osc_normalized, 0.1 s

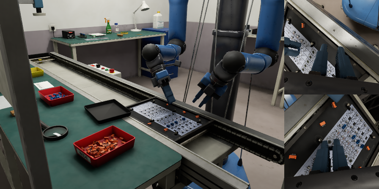R 385 -32 836, 10 58 -81, 66 57 48, 11. L 333 68 840, -6 -54 -84, -21 83 -52, 20. Base. Camera 1154 443 1215, -72 -59 -37, -64 77 0

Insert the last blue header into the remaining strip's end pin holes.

[0.000, -0.042, 0.009, 0.098, 0.174, -0.223, 1.00, 0.070, -0.088, -0.012, -0.009, 0.191, 0.260, 0.57, 0.000, 0.000, 0.000]
